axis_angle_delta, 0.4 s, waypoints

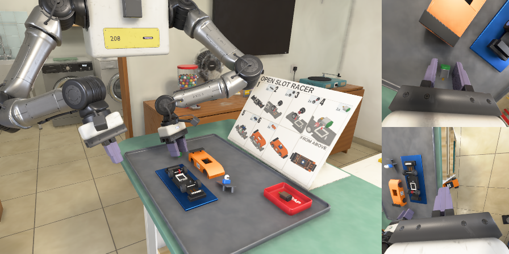R 491 -184 144, 34 25 -91, 15 -97 -21, 0. L 318 70 27, 31 15 -94, 42 -91 0, 34. Base. Camera 1071 -290 440, -82 45 -36, 48 88 0

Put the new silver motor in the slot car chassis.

right gripper: 0.1
left position: 0.0 0.0 0.0; rotation: 0.02 0.00 -1.00 0.5; gripper: 0.0
base: 0.0 0.0 0.0
